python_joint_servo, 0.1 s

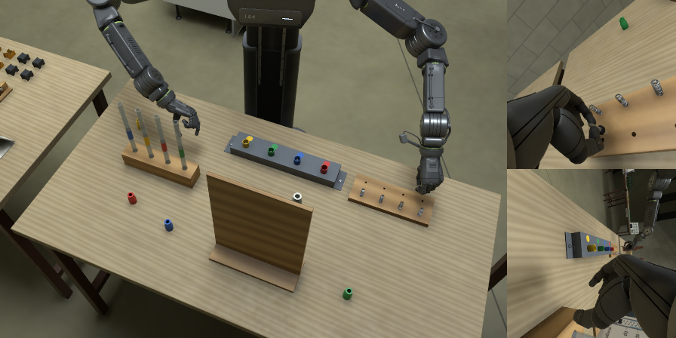R joints 75 77 -109 116 116 -22 -107, 420 -232 112, 53 12 -84, -22 98 0, 26, tips 13 13 104, 12 66 105, 6 37 62, -8 34 56, -18 33 50. L joints 26 64 -36 77 59 -42 14, 542 488 78, 0 1 -100, -99 -11 0, 0, tips 15 -29 91, 16 -44 92, 6 -37 59, -8 -34 53, -18 -33 48. Torso joints 810. Base. Camera 1362 63 1287, -57 -5 -82, -9 100 0
right.servo_j([1.304, 1.348, -1.910, 2.031, 2.031, -0.386, -1.863])
right.gripper.move(0.026)
right.move_thumb(0.013, 0.013, 0.104)
right.move_index(0.012, 0.066, 0.105)
right.move_middle(0.006, 0.037, 0.062)
right.move_ring(-0.008, 0.034, 0.056)
right.move_little(-0.018, 0.033, 0.050)
left.servo_j([0.452, 1.111, -0.624, 1.351, 1.030, -0.731, 0.251])
left.gripper.move(0.000)
left.move_thumb(0.015, -0.029, 0.091)
left.move_index(0.016, -0.044, 0.092)
left.move_middle(0.006, -0.037, 0.059)
left.move_ring(-0.008, -0.034, 0.053)
left.move_little(-0.018, -0.033, 0.048)
torso.move(0.810)
base.move(0.000, 0.000, 0.000)

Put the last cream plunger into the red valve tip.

right.move_middle(0.006, 0.037, 0.063)
left.servo_j([0.407, 1.158, -0.634, 1.571, 1.007, -0.762, 0.300])
left.move_thumb(0.015, -0.030, 0.090)
left.move_index(0.017, -0.042, 0.091)
left.move_middle(0.006, -0.037, 0.060)
left.move_ring(-0.008, -0.035, 0.053)
left.move_little(-0.018, -0.033, 0.049)
